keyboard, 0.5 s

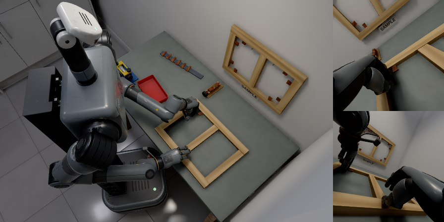R 27 1181 430, 56 74 38, 76 -64 11, 24, tips 17 27 124, 25 67 124, 6 67 124, -13 40 67. L 83 1199 663, 3 100 -2, -75 1 -66, 0, tips 17 -39 122, 24 -54 124, 6 -56 124, -14 -43 57. Base. Camera 1226, -4 87 49, 100 5 0

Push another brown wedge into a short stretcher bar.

R> z12 L> w1 q1 z14 thumb -1 12 3 index 1 -10 2 middle 0 -8 2 ring 0 2 8
